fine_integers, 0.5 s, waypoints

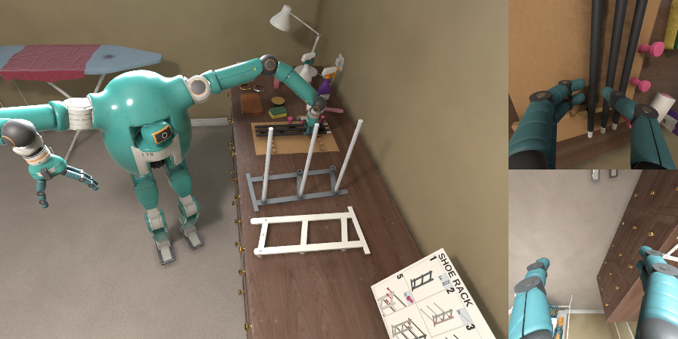R 395 -313 350, 11 13 -98, 2 99 14, 126, tips 0 -75 146, 12 74 147, -12 74 147. L 161 780 62, -33 12 -94, -87 34 35, 24, tips 0 21 145, 12 -20 147, -12 -20 147. Base. Camera 1172 -114 1105, -60 35 -72, 46 89 4
39516,-31307,35036,457,30268,2072,12610,0,-7490,14558,1151,7365,14673,-1152,7366,14673,16117,77975,6246,16455,-23911,-4266,2358,0,2091,14541,1151,-1967,14690,-1151,-1987,14650,0,0,0

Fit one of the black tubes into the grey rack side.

39521,-31292,35035,456,30269,2066,12610,0,-7487,14560,1151,7360,14675,-1152,7360,14675,14993,78554,2933,16439,-24011,-4274,2381,0,2118,14550,1151,-1919,14680,-1151,-1997,14645,7,1,0
